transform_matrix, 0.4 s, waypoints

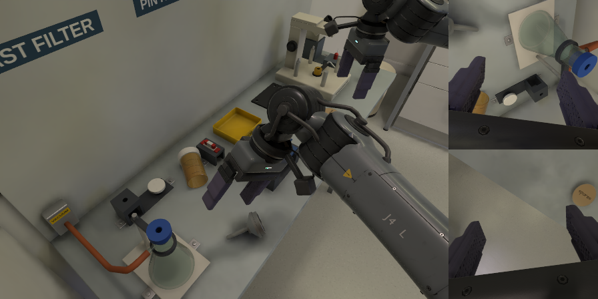R 464 28 1045, -1 6 -100, 86 -51 -4, 94. L 386 469 1008, 14 49 -86, 9 86 51, 84. Base. Camera 143 650 1456, 57 -40 -72, -58 -81 -1
right matrix: 0.512 0.859 -0.014 0.464 0.858 -0.510 0.056 0.028 0.041 -0.040 -0.998 1.045; gripper: 0.094
left matrix: -0.986 0.088 0.139 0.386 0.146 0.858 0.492 0.469 -0.076 0.506 -0.859 1.008; gripper: 0.084
base: 0.000 0.000 0.000

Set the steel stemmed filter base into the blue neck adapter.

right matrix: 0.512 0.859 -0.014 0.464 0.858 -0.510 0.056 0.028 0.041 -0.041 -0.998 1.045
left matrix: -0.895 -0.431 0.119 0.380 -0.355 0.847 0.395 0.442 -0.271 0.311 -0.911 0.984
